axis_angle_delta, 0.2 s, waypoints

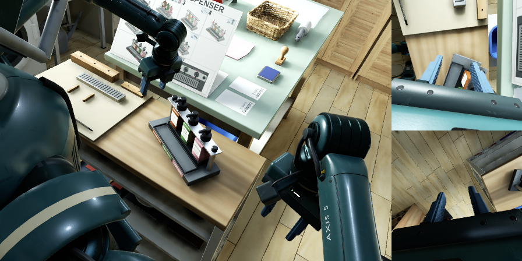R 359 -340 1075, 0 0 -100, 1 100 0, 46. L 484 187 969, 2 28 -96, 100 -6 0, 56. Base. Camera 5 -396 1536, 57 46 -69, 73 -66 16

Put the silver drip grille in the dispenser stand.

right position: 0.0 0.0 0.0
left position: -1.0 4.1 -1.2; rotation: 0.15 0.04 0.99 24.0
base: 0.0 0.0 0.0
